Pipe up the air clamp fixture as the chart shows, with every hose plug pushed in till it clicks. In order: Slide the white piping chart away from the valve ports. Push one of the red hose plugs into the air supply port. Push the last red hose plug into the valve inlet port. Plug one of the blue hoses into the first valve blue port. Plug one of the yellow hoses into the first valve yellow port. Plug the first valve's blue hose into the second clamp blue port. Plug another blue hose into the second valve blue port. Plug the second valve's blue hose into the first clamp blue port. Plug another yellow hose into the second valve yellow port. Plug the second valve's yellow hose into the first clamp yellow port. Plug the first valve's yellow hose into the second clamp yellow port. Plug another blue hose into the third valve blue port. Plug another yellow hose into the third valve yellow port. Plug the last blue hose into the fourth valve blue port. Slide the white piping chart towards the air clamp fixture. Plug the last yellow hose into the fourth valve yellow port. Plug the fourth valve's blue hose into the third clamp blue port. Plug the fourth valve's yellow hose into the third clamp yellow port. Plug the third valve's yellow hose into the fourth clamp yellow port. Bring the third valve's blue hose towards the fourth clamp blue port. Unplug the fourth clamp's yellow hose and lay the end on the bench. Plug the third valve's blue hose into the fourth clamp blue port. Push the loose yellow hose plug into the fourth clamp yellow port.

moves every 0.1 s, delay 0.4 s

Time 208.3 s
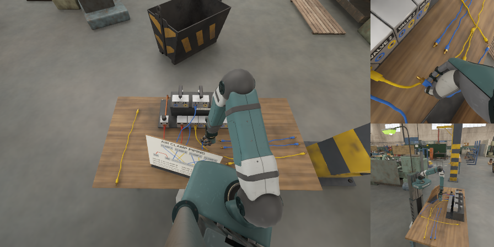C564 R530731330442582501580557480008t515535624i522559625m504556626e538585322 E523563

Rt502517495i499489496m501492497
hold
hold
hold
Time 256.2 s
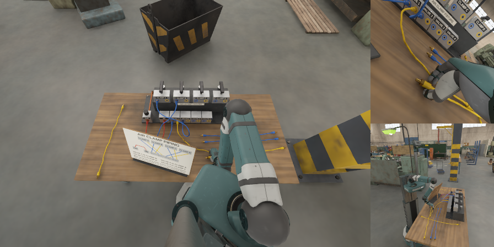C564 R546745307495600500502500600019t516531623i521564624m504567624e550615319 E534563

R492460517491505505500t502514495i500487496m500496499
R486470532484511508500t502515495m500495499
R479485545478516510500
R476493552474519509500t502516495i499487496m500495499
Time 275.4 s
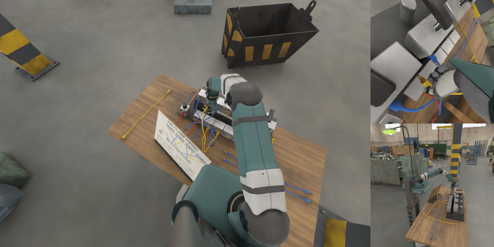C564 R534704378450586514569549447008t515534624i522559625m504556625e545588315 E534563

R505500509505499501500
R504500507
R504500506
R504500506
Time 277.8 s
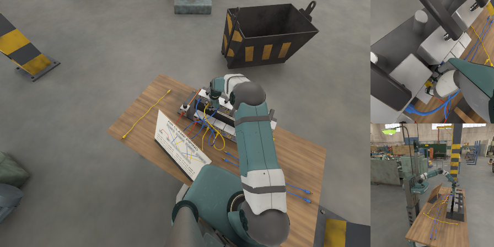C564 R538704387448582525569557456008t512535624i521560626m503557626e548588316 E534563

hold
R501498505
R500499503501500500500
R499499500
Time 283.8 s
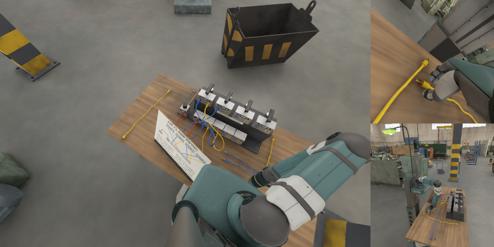C564 R588744254493599507425499434029t515525624i521568625m504568625e624606281 E534563

hold
hold
Rt500505500i500496500m500495500
hold
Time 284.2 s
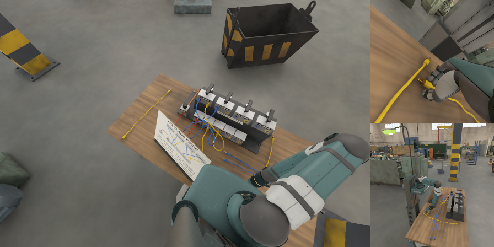C564 R589745254493600507424499434029t515524624i521568625m504568625e624606281 E534563

Rm500495500
Rt500505500i500495500m500495500
Rt500505500i500495500m500495500
Ri500494500m500495500
Rt500505500i500494500m500495500
Rt499500500i500493500m500499500
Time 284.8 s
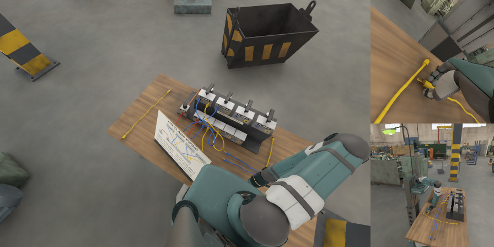C564 R588745254493600507424499434021t515528625i521566626m504562625e624606281 E534563

Ri500492499
Rt500499500i500491499
Ri500490499
Rt501506498i500494498m500498499
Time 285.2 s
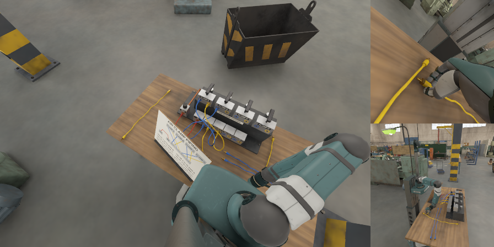C564 R588745254492600506424498435013t515532625i521563627m504558626e625606281 E534563

Rt501515495i499489495m500495498
Rt502524492i499484493m500493497
R502501502t503525491i498482492m501492497
R500492503501498499500
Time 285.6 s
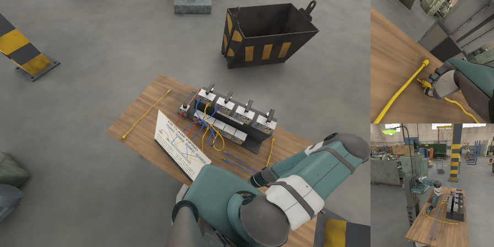C564 R588745254492600506424498435012t515531625i521558627m504558625e625606281 E534563

R497480505501495499500
R493464511504489499500
R491453518506481499500
R491449527510474498500
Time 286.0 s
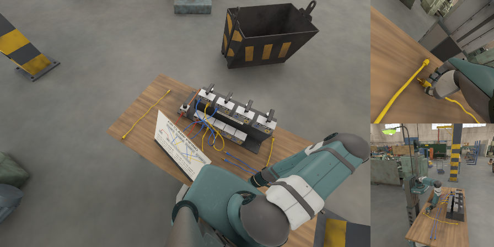C564 R588744254493600507425499434008t515534624i520558626m504556625e624604282 E534563

R491449534513470498500
R492449538514468499500
R492448539514469499500
R492449539514470499500
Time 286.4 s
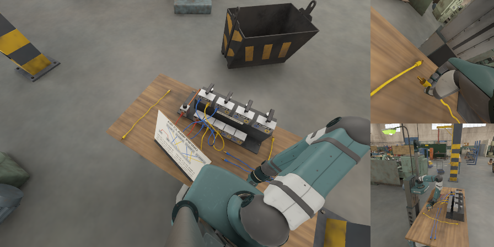C564 R585726262493599514444507418008t515534624i519558626m505555625e611584290 E534563

R492451541514470500500
R492462548512470501500
R491475556510469502500
R490489563508470503500
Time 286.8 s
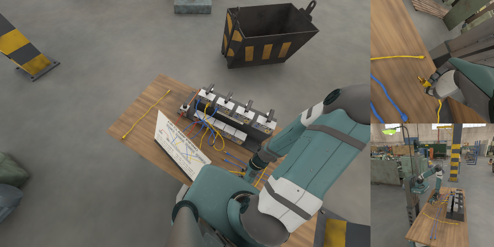C564 R580704279485595528485526405008t515534624i519558626m505555625e587558290 E534563

R490499565507472503500
R489504565506474503500
R489504565505476503500
R489504566505477503500
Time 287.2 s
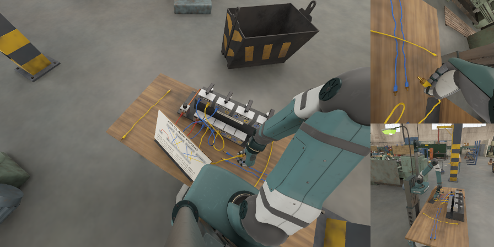C564 R574693302470590532525540412008t515534624i519558626m505555625e572548286 E534563

R488504567505478503500
R488504565505479503500
R490505561505481502500
R497512550504488502500
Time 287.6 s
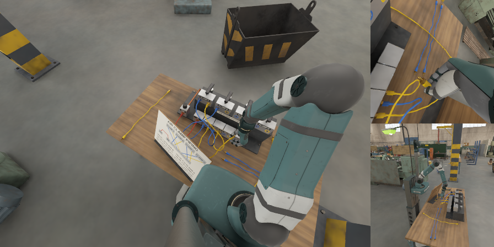C564 R567694329455586524552547429008t515534624i519558626m505555625e566555295 E534563

R503519537503494501500
R507521524
R508517514
R506509506
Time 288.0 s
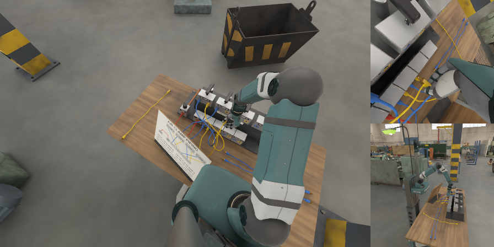C564 R562698355447583515567553448008t515534624i519558626m505555625e562566304 E534563

R503503501
hold
hold
hold
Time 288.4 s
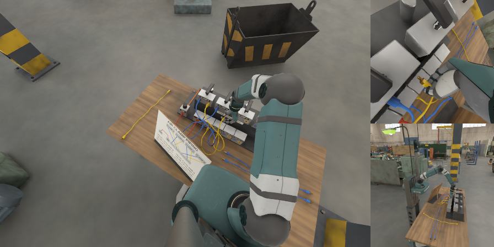C564 R564703360446583516567553449008t515534624i519558626m505555625e564574309 E534563

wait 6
R501500503500498500500
R502499506501496501500
R505499508
R506500509
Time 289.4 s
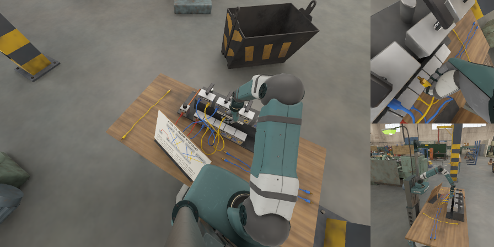C564 R564704360446583516567554449008t515534624i519558626m505555625e564574309 E534563

R506500508
R505500507
R504500507
R504500506
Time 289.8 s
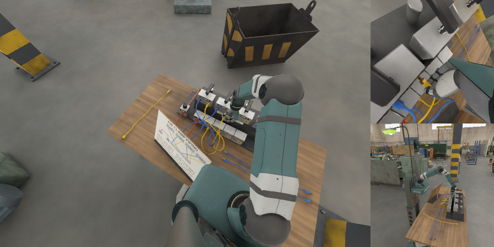C564 R566703363445582515569554452008t515534624i519558626m505555625e565576310 E534563

hold
hold
hold
R501499503
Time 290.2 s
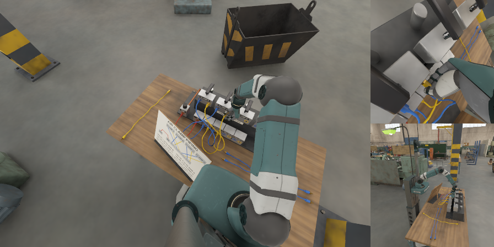C564 R567704366445582515568554451008t515534624i519558626m505555625e566578311 E534563

R502498504
R503498505
R503499506
hold
hold
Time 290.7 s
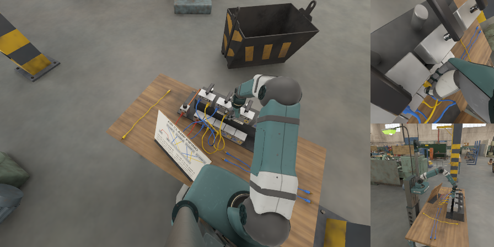C564 R568703367445582515568554451008t514534624i518558626m505555625e566578311 E534563

hold
R500500500500500500500
hold
hold
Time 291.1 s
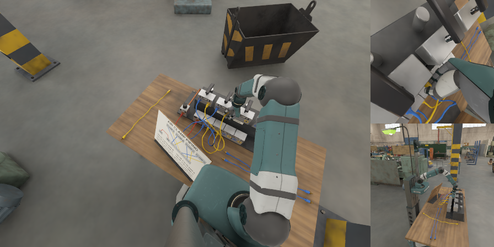C564 R568703368445582515568554451008t514534624i518558626m505555625e566579311 E534563

hold
R500500500
hold
hold
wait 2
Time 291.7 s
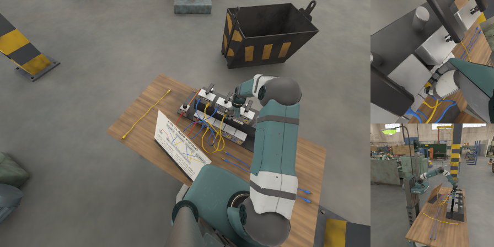C564 R568703367445582515568554451008t514534624i518558626m505555625e566579311 E534563

Rt502516494i501488495m500499498
Rt501502498i502500498m499506500
Rt501494500i502508499m499511501
Rt501492500i501508499m499511501
Rt501492501i501508500
Rt500496500i501503500m500502500
Rt500499500
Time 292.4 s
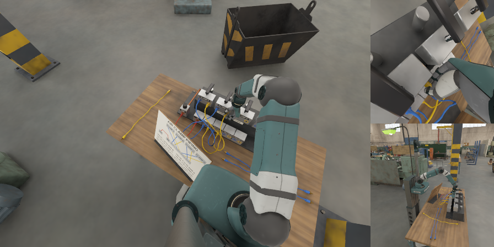C564 R568703367445582515568554451016t515532624i520563625m504563625e566579311 E534563

R500500499501501500500i500499500
R500501499507503498500
R499501499512504497500
R497501497514505497500
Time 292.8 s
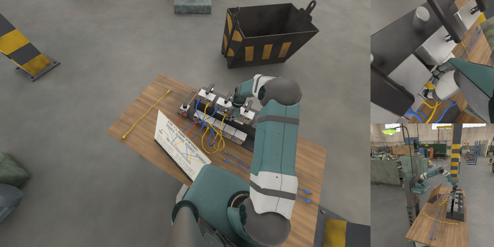C564 R568703367445582515568554451026t515526624i521568625m504567625e566579311 E534563

R497501496513505498500
R498501497509504499500
hold
hold
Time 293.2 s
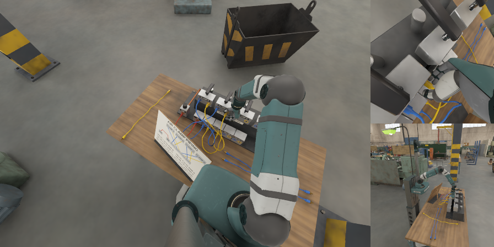C564 R568704367448581529568559456026t515526624i521567625m504567625e565574309 E534563

Rm500499500
Rt500504500i500496500m500495500
hold
Rm500495500
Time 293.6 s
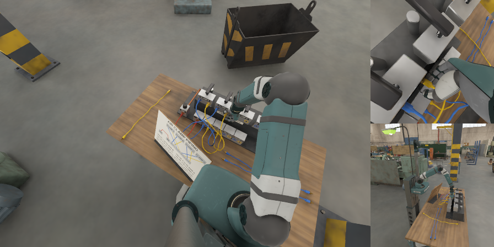C564 R567704367451579537567562458026t515526624i521567625m504567625e564572308 E534563

Rt500503500i500496500m500495500
Rt500503500m500495500
Ri500498500m500495500
R500500500500500500500t499503500i500502500m500495500
Rt499503500i500502500m501500500
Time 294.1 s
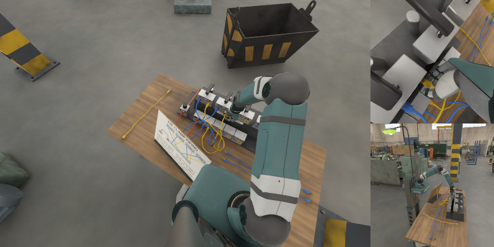C564 R567704367451579537567562458018t516530624i521564625m504561625e565572308 E534563

Rt499500500i500499500m500499499
Rt501509497i500492498m500495497
Rt502517494i499487496m500492496
Rt502522492i499485495m501490496
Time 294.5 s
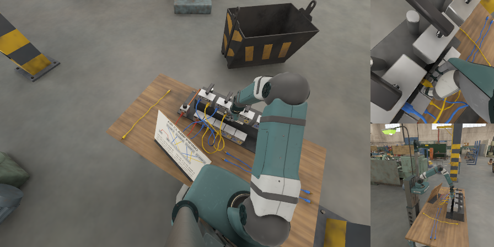C564 R567704367451579537567562458013t515532624i521563625m504557626e565572308 E534563

R501499501499500500500
R502498503498500500500
R503498506497500500500i500486495
R504498507497500500500t503522492m500491496
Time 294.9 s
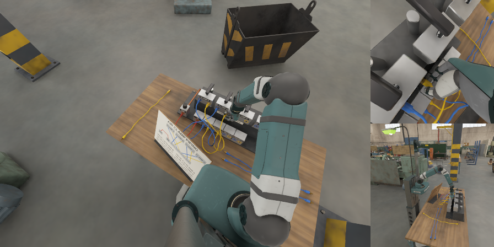C564 R567704367451579537567562458009t515534624i521560625m504557625e565572308 E534563

R504498509m500490496
R504498510500500500500
R505498511
R505497512i498485494m501489495
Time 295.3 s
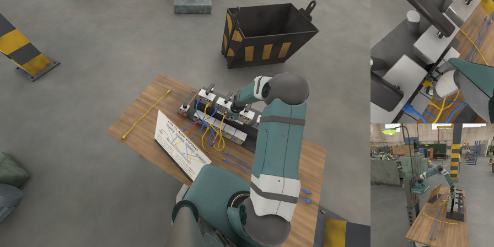C564 R568704368450580534566560456008t514535624i521559625m504557626e565573309 E534563

R505497512
hold
R503498509
hold
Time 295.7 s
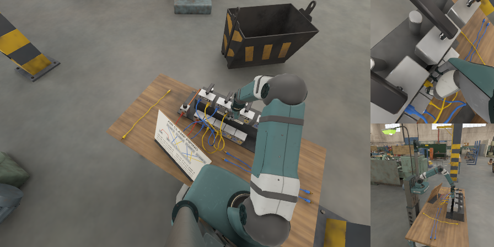C564 R569704369450580532566560455008t511535623i522560625m503557626e566574310 E534563

hold
R501498505
R500499502501500500500
R499499499500500500500
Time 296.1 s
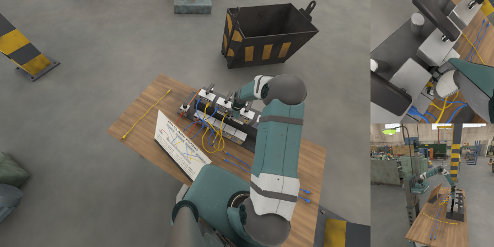C564 R569704370450580532566560455008t511536623i520560625m503557626e566575310 E534563

R499499498
R499500498
hold
hold
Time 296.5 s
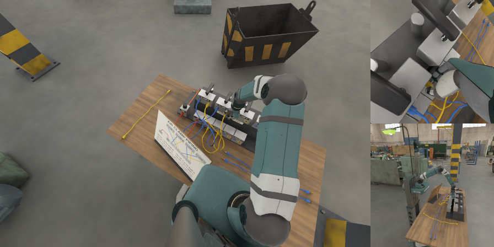C564 R568704369450580532566560455008t512535624i520560625m503557626e565574309 E534563

Rt504519493i500486495m501491496
Rt503508497i501495498m501499498
Rt503496500i501504500m500507499
Rt502491501i500507500m500510499
Rt502490501i500507500m500510499
Rt501493501m500506500
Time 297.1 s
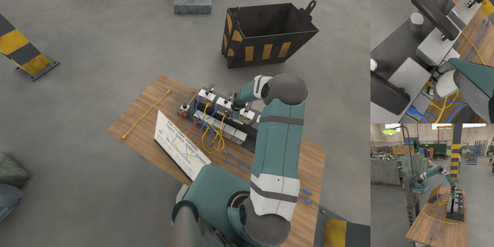C564 R568704369450580532566560455009t513535624i521560625m504557626e565574309 E534563

Rt500498500i500502500m500502500
hold
R502495496i500499500m500499500
R504488490500501500500
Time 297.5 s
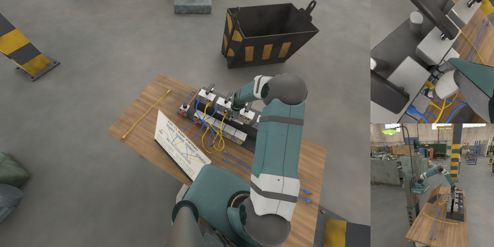C564 R568704369450580532566560455027t515526624i521567625m504568625e565574309 E534563

R503479480
R497471468500500500500
R495476459503492500500
R496492454507481498500
R501508455509472496500
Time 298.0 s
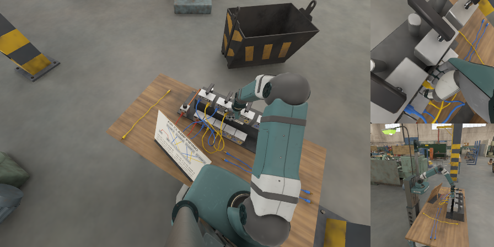C564 R569700366450580533566560454026t515526624i521567625m504567625e566569305 E534563

R504517460510468494500
R505522463511468492500
R504523464510468491500
R504522465510469489500
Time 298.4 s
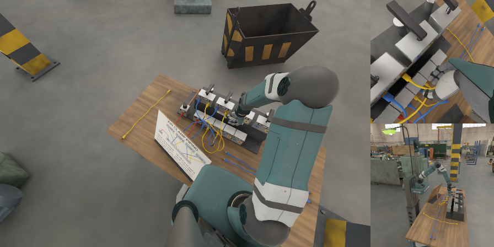C564 R568694349446579529574561471026t515526624i521567625m504567625e566557297 E534563

R504521465509469487500
R504521465509469485500
R503521465508470484500
R503521465507471483500
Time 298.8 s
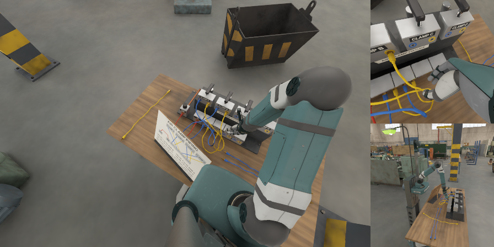C564 R570703333445582515583553517026t515526624i521567625m504567625e571560298 E534563

R502521465507471481500
R502522466506472480500
R501523467505474480500
R501527472504479482500
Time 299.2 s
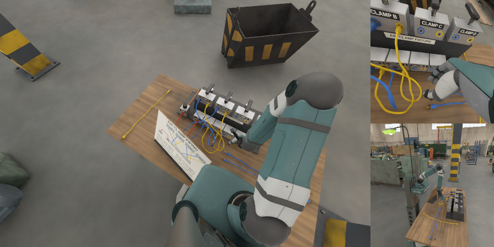C564 R572712318459591504575531559026t515526624i521567625m504567625e577570304 E534563

R500533480503485487500
R500533488501491492500
R500526495
R500516499
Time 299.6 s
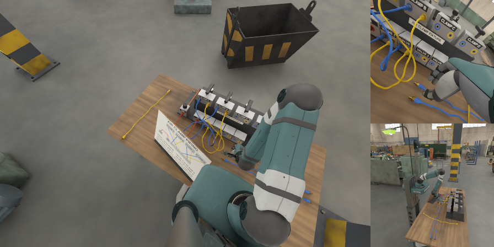C564 R574721304485599501552507585026t515526624i521567625m504567625e583590311 E534563

R500507500
hold
hold
R499506501t500499500i500501500m500501500
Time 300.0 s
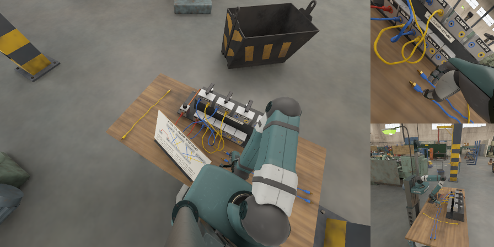C564 R574734299495600501542501591026t515526624i521567625m504567625e584605313 E534563

R498514502501499500500
R498520502
R498521502500499500500
R499518501
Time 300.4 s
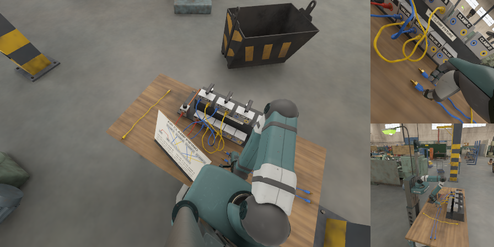C564 R574735300495600502542501591026t515526624i521567625m504567625e584607313 E534563

R499514500
R500508500
hold
hold
